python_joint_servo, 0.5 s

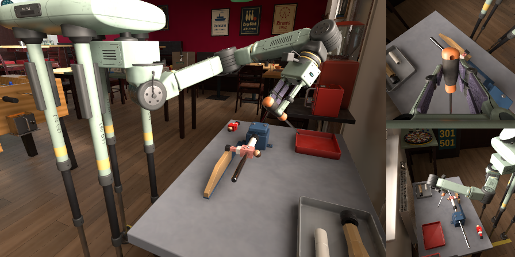R joints -58 105 80 82 39 110 98, 663 42 997, -42 -43 -80, -70 71 -1, 32. Torso joints 594. Base. Camera 700 -639 1177, -39 85 -36, 91 41 -1
arm.servo_j([-1.012, 1.830, 1.390, 1.434, 0.676, 1.923, 1.705])
arm.gripper.move(0.032)
torso.move(0.594)
base.move(0.000, 0.000, 0.000)

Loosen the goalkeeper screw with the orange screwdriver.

arm.servo_j([-1.018, 1.811, 1.495, 1.359, 0.263, 2.010, 1.670])
arm.gripper.move(0.000)
torso.move(0.593)
